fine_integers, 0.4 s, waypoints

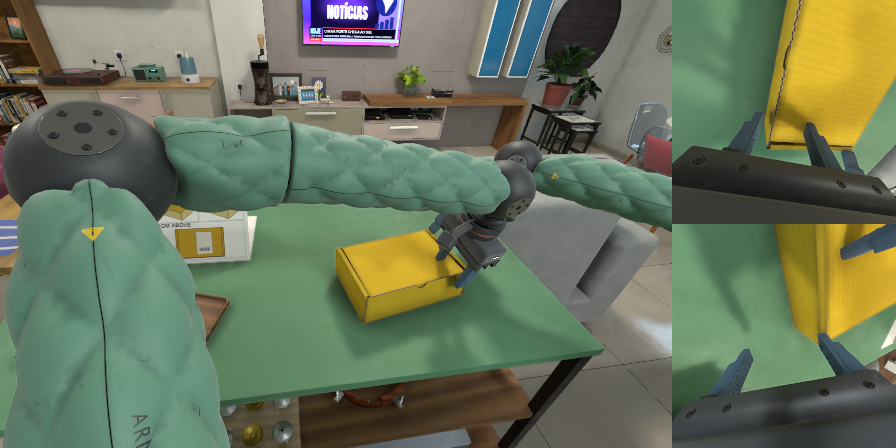R 856 -31 64, 6 45 -89, -31 86 41, 91. L 712 11 76, 21 7 -98, 92 33 22, 58. Camera 248 258 498, 82 -2 -57, -1 -100 3
85601,-3140,6431,-4444,28967,6706,9131,71188,1053,7589,17199,24589,2736,5800

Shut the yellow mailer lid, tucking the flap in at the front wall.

85581,-3040,7052,-4599,29086,5883,9025,71270,1038,8485,17232,24631,2656,5769
